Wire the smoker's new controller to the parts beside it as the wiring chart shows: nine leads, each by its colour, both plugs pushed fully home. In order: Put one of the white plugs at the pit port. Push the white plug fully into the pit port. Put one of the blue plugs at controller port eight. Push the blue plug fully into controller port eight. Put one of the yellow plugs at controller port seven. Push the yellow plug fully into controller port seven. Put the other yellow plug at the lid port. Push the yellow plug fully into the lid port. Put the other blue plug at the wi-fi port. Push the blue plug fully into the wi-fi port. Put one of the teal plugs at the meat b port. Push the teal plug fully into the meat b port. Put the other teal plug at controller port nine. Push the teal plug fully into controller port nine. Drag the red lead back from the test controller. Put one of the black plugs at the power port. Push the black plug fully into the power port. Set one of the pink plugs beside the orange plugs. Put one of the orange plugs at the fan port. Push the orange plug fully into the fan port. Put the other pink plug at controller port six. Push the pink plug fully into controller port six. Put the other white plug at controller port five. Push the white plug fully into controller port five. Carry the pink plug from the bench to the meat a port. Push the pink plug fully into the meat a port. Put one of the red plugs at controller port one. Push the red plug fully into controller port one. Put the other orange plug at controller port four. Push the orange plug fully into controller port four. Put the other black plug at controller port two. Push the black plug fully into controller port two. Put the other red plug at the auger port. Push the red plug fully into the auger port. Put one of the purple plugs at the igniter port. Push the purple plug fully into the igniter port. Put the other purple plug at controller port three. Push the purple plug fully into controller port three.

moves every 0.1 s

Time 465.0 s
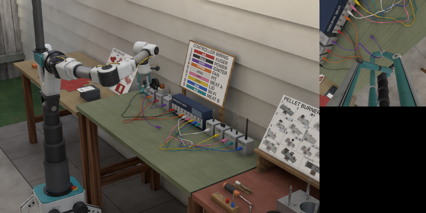C524 R480785920511599510430514430030t500553654i505502698m495502698e433723835

R471521489
R472522489
R472522490
R473522490
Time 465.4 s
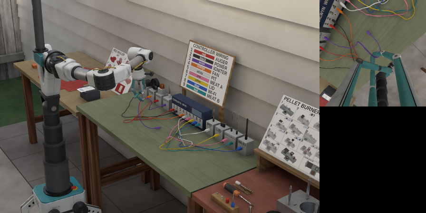C524 R472792917511599510430514430030t500553654i505502698m495502698e428727830

R476519492
R482514494
R489508497
hold
